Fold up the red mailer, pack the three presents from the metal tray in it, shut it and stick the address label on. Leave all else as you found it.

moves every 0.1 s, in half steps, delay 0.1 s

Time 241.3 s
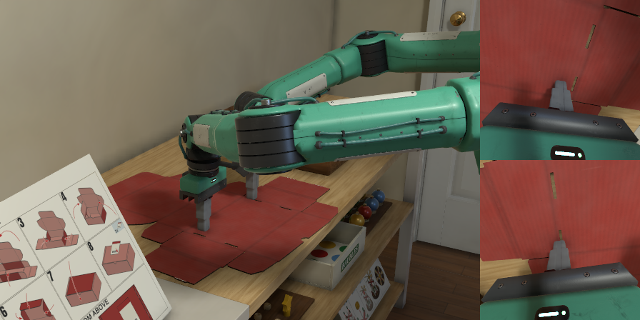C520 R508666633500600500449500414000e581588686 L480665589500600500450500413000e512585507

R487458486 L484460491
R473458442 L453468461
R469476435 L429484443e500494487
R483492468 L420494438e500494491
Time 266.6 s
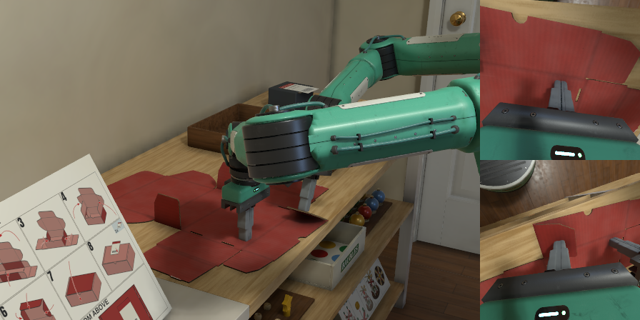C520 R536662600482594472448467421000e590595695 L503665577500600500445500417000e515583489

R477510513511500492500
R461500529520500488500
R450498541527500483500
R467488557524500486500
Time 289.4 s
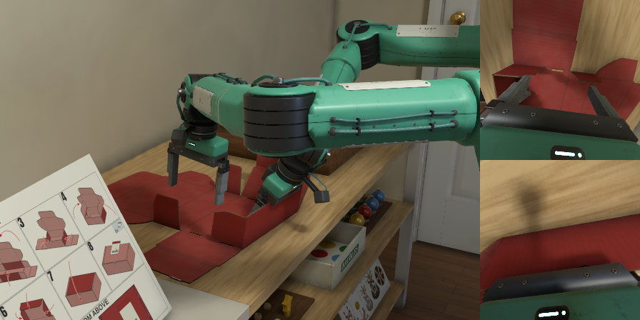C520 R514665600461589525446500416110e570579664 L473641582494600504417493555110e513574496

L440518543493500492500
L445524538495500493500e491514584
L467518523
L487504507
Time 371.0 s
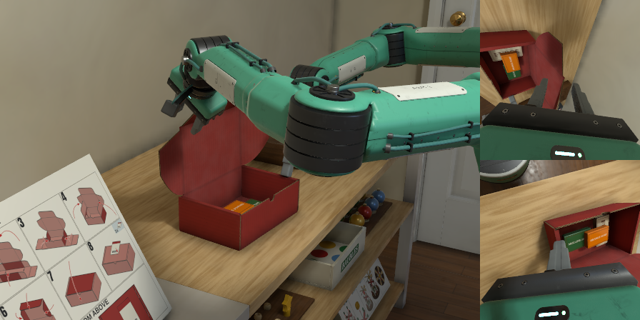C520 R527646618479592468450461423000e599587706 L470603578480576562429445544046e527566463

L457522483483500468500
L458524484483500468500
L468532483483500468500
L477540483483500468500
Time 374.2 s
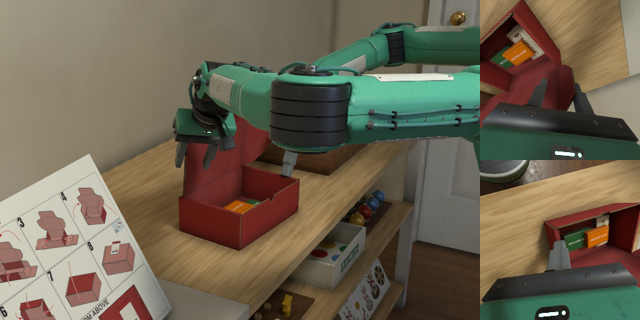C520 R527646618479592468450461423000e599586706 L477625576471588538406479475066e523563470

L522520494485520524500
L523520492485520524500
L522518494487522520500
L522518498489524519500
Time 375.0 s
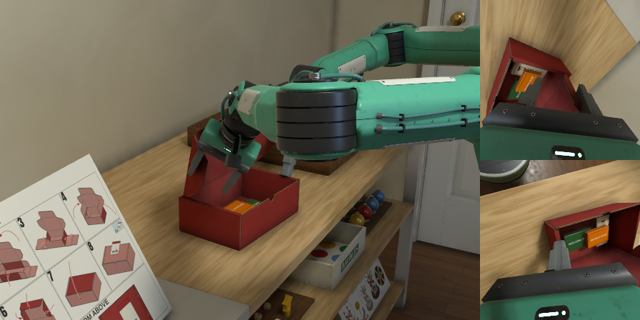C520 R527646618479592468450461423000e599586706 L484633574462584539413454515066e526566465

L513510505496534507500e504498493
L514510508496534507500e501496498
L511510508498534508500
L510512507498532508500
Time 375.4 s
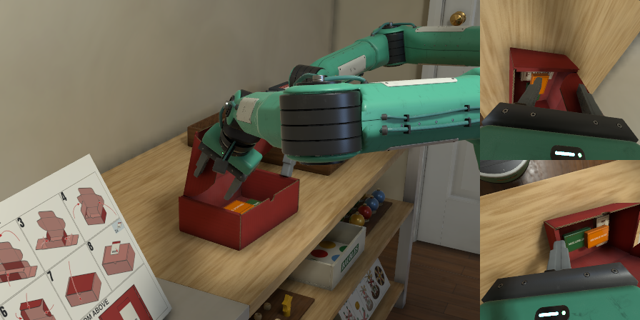C520 R527646618479592467450461423000e599586706 L487635575469583546422450538066e527566464

L503514504498528508500
R506516501 L497520501499524506500
R506498501 L497526501500516504500
R506478506501502498500 L502524501
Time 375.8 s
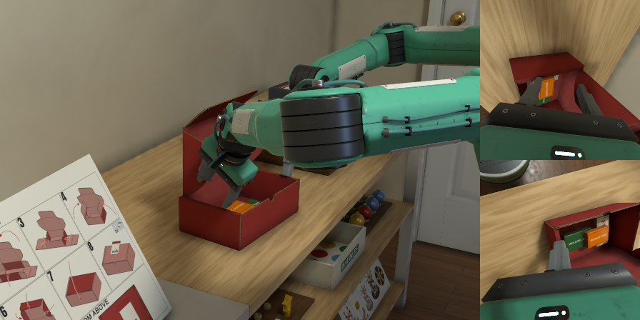C520 R527646618480592468450462423000e599586706 L486640576473582551433447551066e527567463

R514460533491510500500 L503518499
R521456566477520501500 L503516499
R509464584471524503500 L502514501498500499500
R487474586472526501500
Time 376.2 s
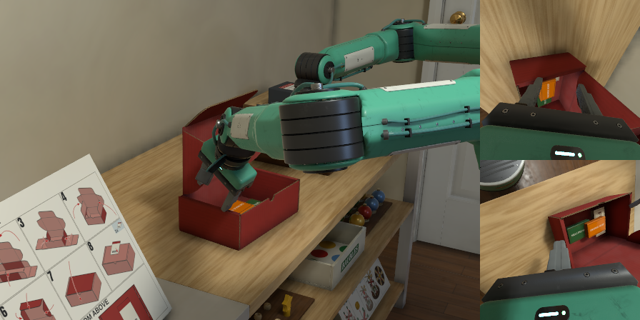C520 R530638630474587458441452435000e612586715 L487640576474582551433447551065e527568463

R469478586472526501500
R465482581474522502500
R478488552484514500500 L503514499
R493496517
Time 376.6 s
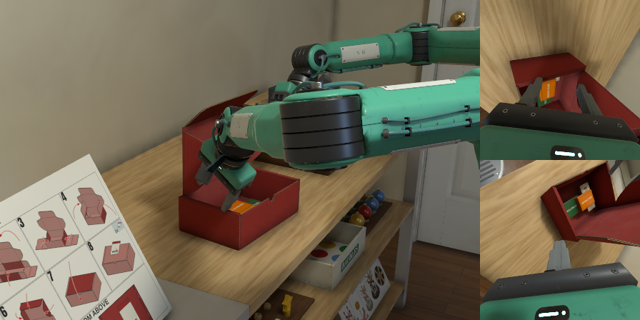C520 R523634646467579448432442455000e622589720 L487640576474582551433447551065e527568463

hold
hold
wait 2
R501498498
R502498496
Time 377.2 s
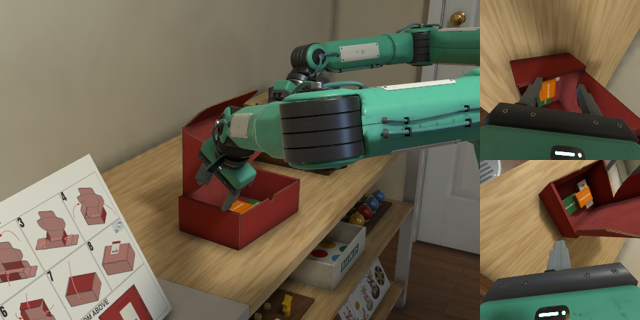C520 R523634646467579448432442455000e622589720 L487640576474582551433447551065e527568463

hold
hold
hold
R469500511492508489500
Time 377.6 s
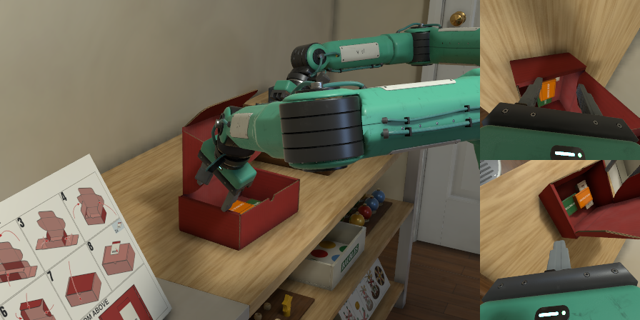C520 R523634645467579448432442455000e622589720 L487640576474582551433447551065e527568463

R442502519485514478500
R453500502486508476500
R481498481491500479500
R493494471493498483500
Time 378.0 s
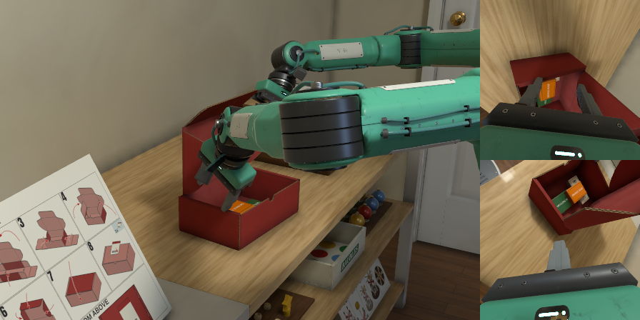C520 R514634645477579443421451465000e612590715 L487640576474582551433447551065e527568463

R493492467493496483500e459492475
R497486455499492477500
R502478442505488471500 L503512499
R497468443514490471500 L502502501499502493500
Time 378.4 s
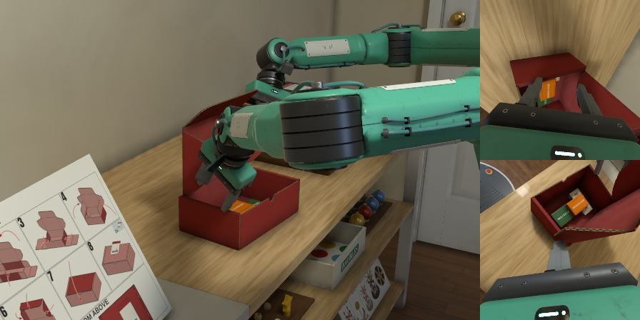C520 R514631636495581441415465460000e601587707 L487640576474582551433447551065e527568463

R491466454522494473500 L500490504498504483500
R489474469527496476500 L503486504498506474500e489486521
R492486482528498479500 L505484503499506468500
R498504492518500487500 L507486504499504465500
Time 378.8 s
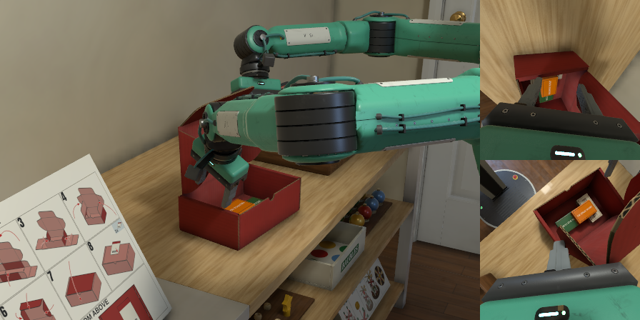C520 R511626628513589457412490453000e587577695 L486638576492586550426461555066e525566466

R504520497509502496500 L508488502499504465500
R515524494507502504500 L513492500500504466500
R524522486508502511500 L518498496501502464500
R531524481511504517500 L518504492501500464500
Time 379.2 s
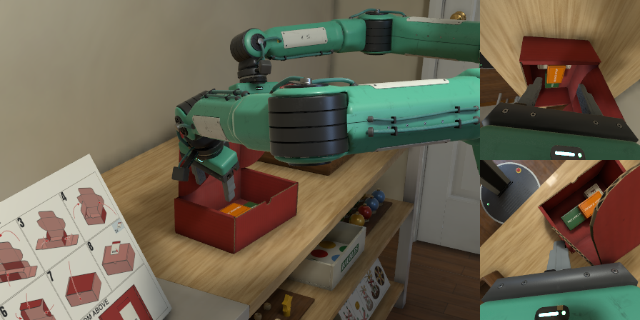C520 R513630626511592463412492454000e587576695 L489637576517585550419483557066e523568469

R535524478514504521500 L519508490500498466500
R535528478514500524500 L520512493501498473500e494514511
R533534481514498524500 L520516493501498482500
R531538485516496525500 L517520493
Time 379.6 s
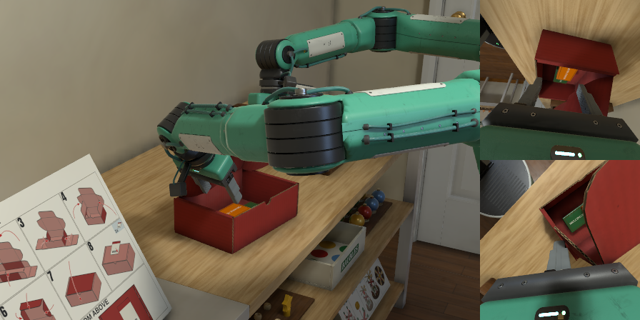C520 R520636622494596473414481453000e592575700 L492640573533579551417499555066e523572470

R527542488517494523500 L511516492500500500500
R525546491515492519500e504502505 L489484487497498514500
R520544502512492516500 L467446482495494527500
R516542509509494509500 L469426485493492533500
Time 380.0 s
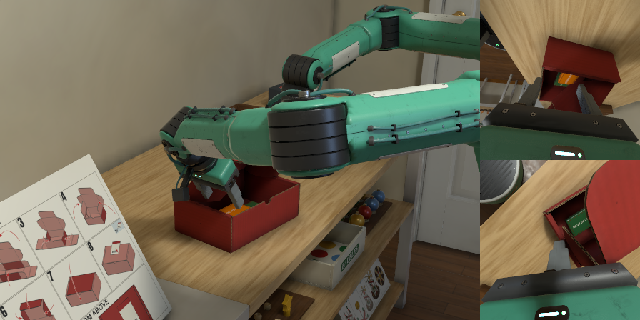C520 R525644619479596482420472446000e593575702 L490637570525583550416493553066e525569467

R513538509505496503500 L484422487492494532488e517454477
R508524507 L503420490492494532500e520452477
L519424494493492533500
L529432502494492531500
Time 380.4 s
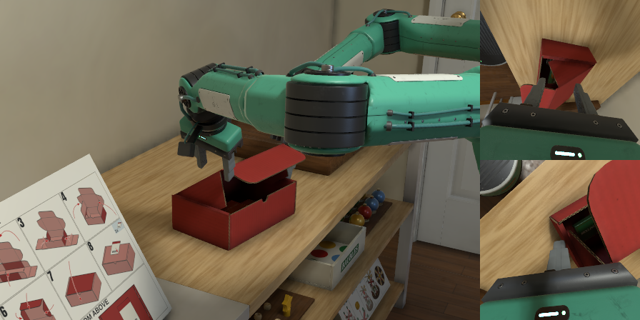C520 R526649620478596483422472444000e594577702 L489620568500589546417475550054e530560460

L536444513493492530500
L544468528493494530500
L552488542492494532500
L556500549492492532500e475466550
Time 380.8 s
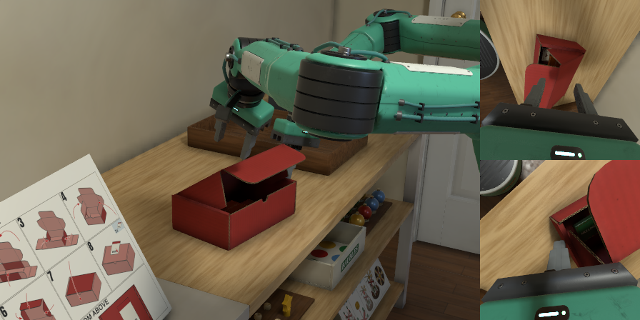C520 R527649620478596483422472444000e594577702 L498612574477589540422458547054e530554462

L559506555493492530500
L559508555493494530500
L555508550494494528500
L536502531497496519500
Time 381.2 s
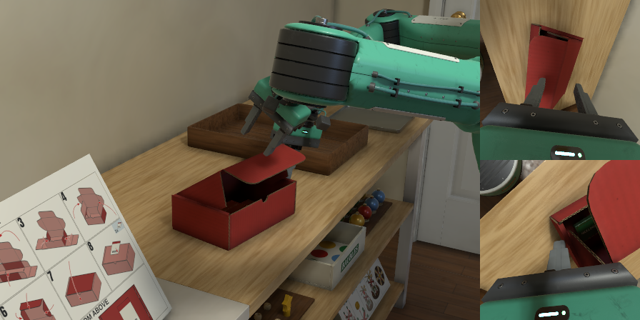C520 R526649620478596483422472444000e594577702 L510614585455583533431444546054e522548478

L512498511
hold
hold
hold
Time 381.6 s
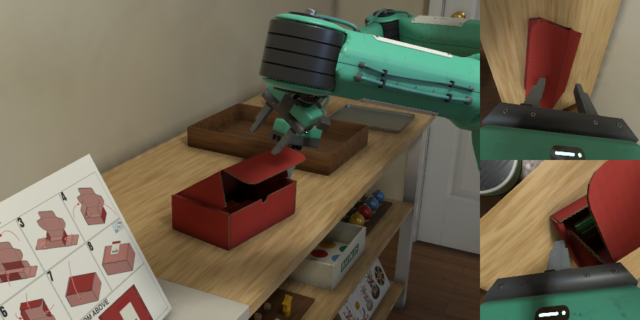C520 R526649620478596483422472444000e594577702 L512614587452582533432442546054e521547481

hold
R504484500500504500500 Le503508499
R504470500502506501500
R496476491501508498500
R487490482498508499500
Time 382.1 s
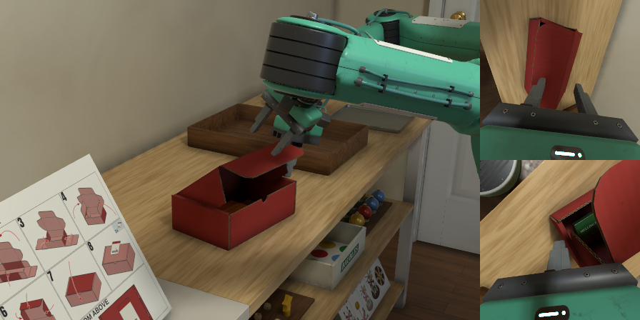C520 R526645620477596485420473447000e593576702 L512614587452582533432442546054e522548480

R492506486 L503500499
R497512496
R502518501
R504522502
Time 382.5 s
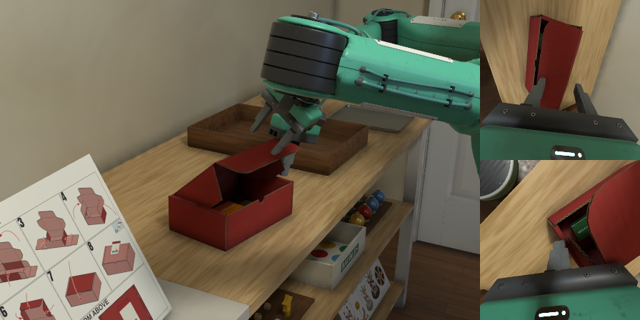C520 R525646618477596484418472449000e592577700 L512614586452582533432442546054e522548480

R503516499501500498500
hold
hold
L477530496500504500500
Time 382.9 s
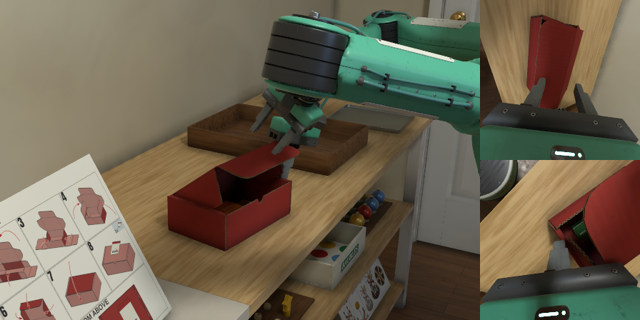C520 R525647618477596484419472449000e592578700 L512614586452582533432442546054e522548480

L456556492498508499500
L461556497498506499500
L475542509
R504514502 L480536516
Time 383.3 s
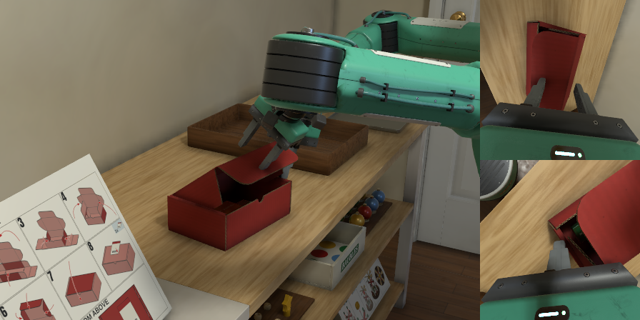C520 R525647618477596484419472449000e592578700 L505624586454582534434443549054e520555480

L477532517
L476526519
L476520519
L482520515e491506516
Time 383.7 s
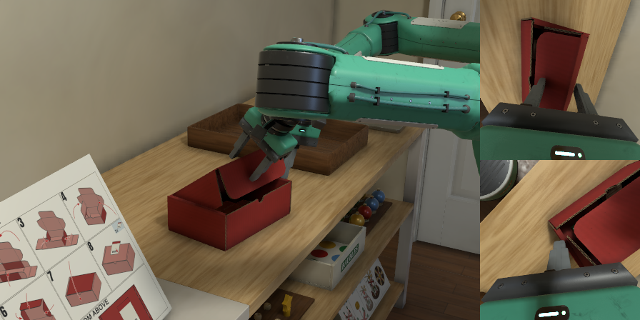C520 R525647618477596484418472449000e592578700 L500631589454582533434443549054e518558484

L493522508e494506515
L502522501
L507524495
L511526492500500500497
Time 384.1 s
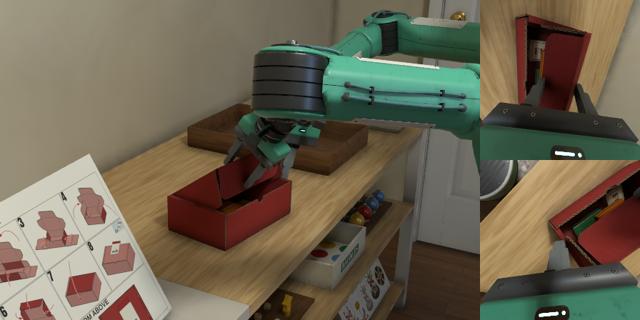C520 R525647618477596484418472449000e592578700 L498635591454582534434443549055e517560485

R502510501 L514526492499500497509
R497494505503494499500 L515518490490500485500
R496478511504486500500 L515512490479500475500
R520468527507478499500 L514512492477500471500
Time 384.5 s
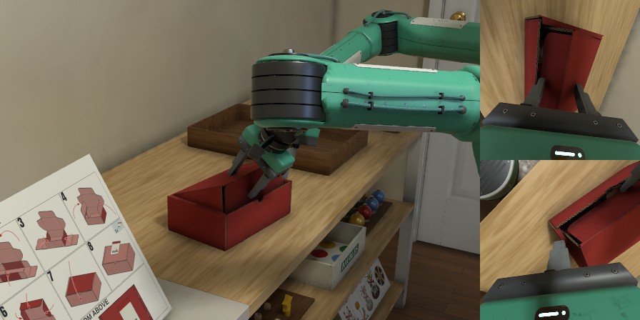C520 R524646619478596484420473446000e592576701 L501640589460586530430450551055e517559487

R548466542511474497500 L514516492476500469505
R559466546510474494500 L514518492476500469500
R557468542508474489540 L514520492475500470500
R553468540507474488540 L510520494477500471500e489500544
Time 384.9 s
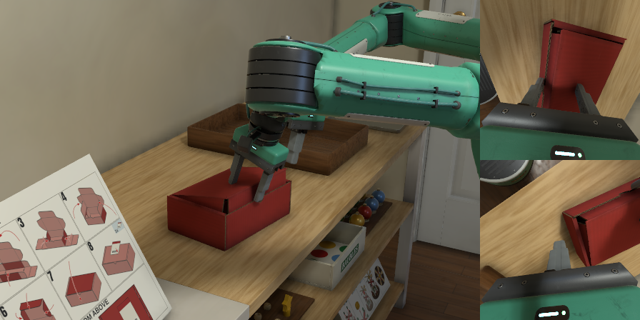C520 R533639627483598487431479431000e600570708 L503643587481597514422476558060e515558493

R551470537506474489540 L506514497480500473500
R533480523504484493531 L504512497488500484500
L503512499
R501498498
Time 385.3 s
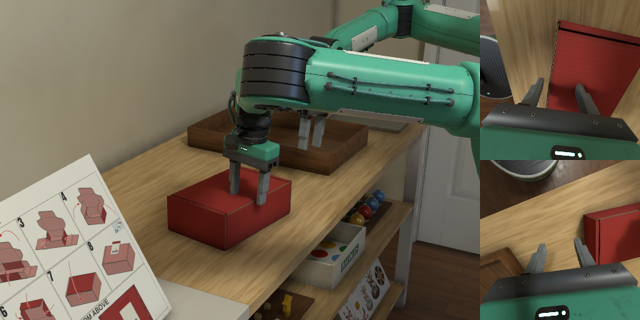C520 R541634634492599488441486420054e604568711 L504646586496600503420495559060e514558498

hold
hold
hold
hold
R506498547500510504500e535496524 L503486499
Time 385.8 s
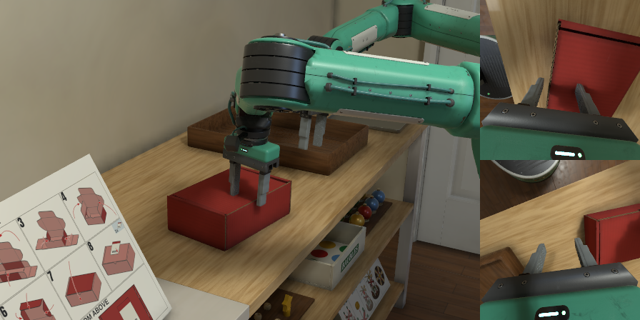C520 R541634633492599489441486421054e604568711 L504647586495600503420494559060e514558499

R511496593499522511500e574494547 L499462502500500500470
R516494609497526514500 L481436519503500506500
R519496608497524514500 L458426532506500510500
R514498608498524512500 L447430526508500511500e503476506
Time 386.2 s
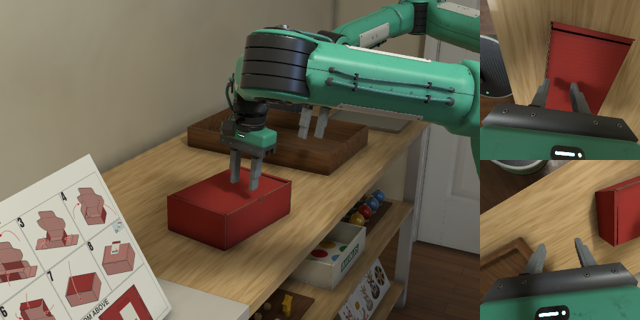C520 R544634655481598489430479432054e623568722 L499635590492600505420490559030e515554499

R512498607500526513500 L444440506509500512500e507478492
R512496607500526513500 L444456474509500512500e511488463
R513494605498526512500 L445470443509500512500e515500440
R514494608498526512500 L444480426509500512500e519508428
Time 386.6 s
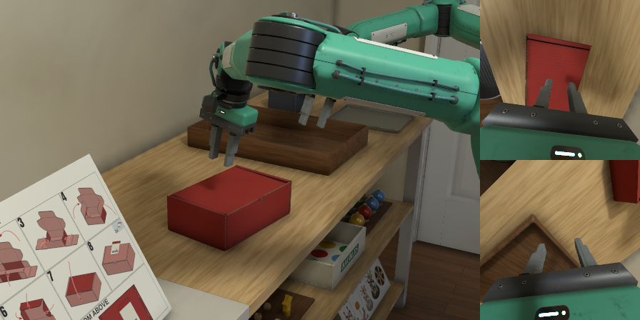C520 R546633680470595492420470448054e643570729 L487625585483598512421480558030e517551490

R513494605500524513500 L443482421509500512500e522512426
R514496608500524513500 L444484419508500511500e525518425
R513496610498526512500 L444484419508500511500e528516428
R514496608498526512500 L444484419508500511500e529516434
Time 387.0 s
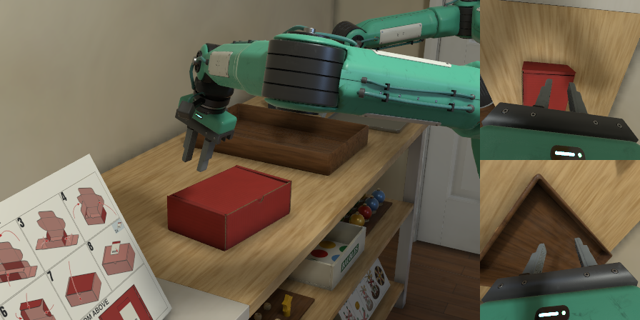C520 R549633704460591498415462464054e660572731 L474622568475595518424469557030e523554473

R514496608500526513500 L444482419509500512500e532514438
R513494605500526513500 L446482420509500512500
R515494606498526512500 L448484424508498511500
R515494606498524512500 L469490453503498506500
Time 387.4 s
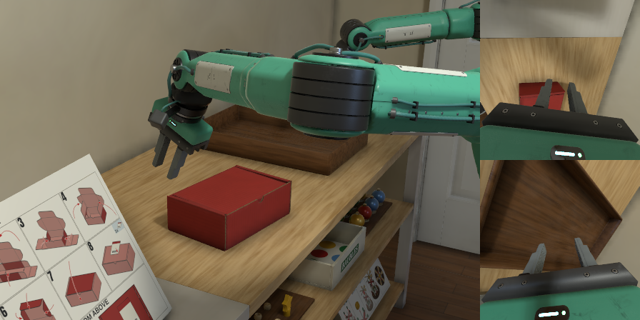C520 R551632728451587505414453482054e671573731 L462618550467591524426459554030e531558460

R515496611498524512500 L490496485501500503500
R515496611500526513500
R515494611500526513500e513498500
R515494606498526512500
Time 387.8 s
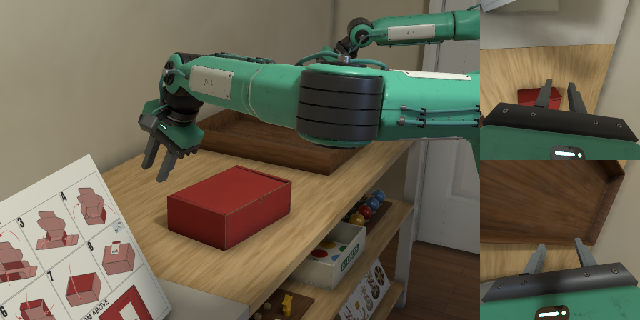C520 R554631752445582514417445499054e676574730 L460618549466591525427458554030e531558459

R515492606500526513500
R517496607500524513500
R516494609500526513500
R516496609498526512500
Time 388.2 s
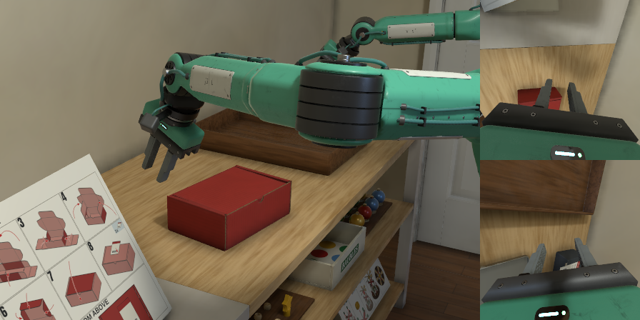C520 R557630777441577524424437516054e676575730 L461618548466591525427458554030e531558459

R517496607498526512500
R523506604500526513500e481504501
R529518598500524513500e476506503
R535528594500526513500
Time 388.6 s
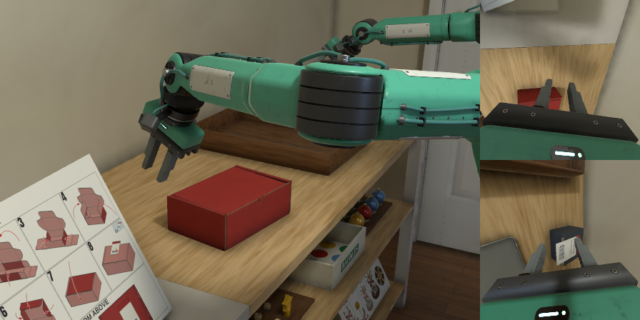C520 R562632800439572534435430530054e672577731 L461618549466591524427458554030e531558459

R535534585498524512500
R522522551501514507500
hold
hold
